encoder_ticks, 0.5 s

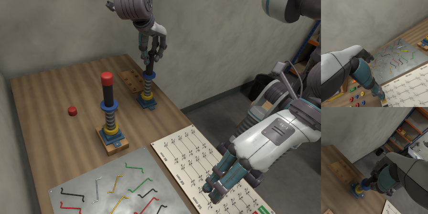R joints -42 129 38 112 121 -94 -153, 487 -359 230, 0 0 -100, -96 -28 0, 22, tips 20 36 153, 34 79 155, 9 78 154. L joints 65 47 -49 132 41 -99 62, 584 143 256, 0 0 -100, -100 0 0, 119, tips 21 13 152, 30 -130 154, 6 -130 154. Torso joints 539. Base. Camera 874 216 644, -46 -56 -69, -83 55 11
1574,3511,2477,3325,3421,983,309,22,20,36,153,34,79,155,9,78,154,2788,2581,1488,3547,2518,916,2755,119,21,13,152,30,-130,154,6,-130,154,539,0,0,2048

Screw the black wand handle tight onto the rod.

1611,3396,2434,3277,3611,1154,720,4,23,50,150,33,72,153,8,73,152,2785,2582,1487,3547,2518,918,2755,119,21,13,152,30,-130,154,6,-130,154,540,0,0,2048
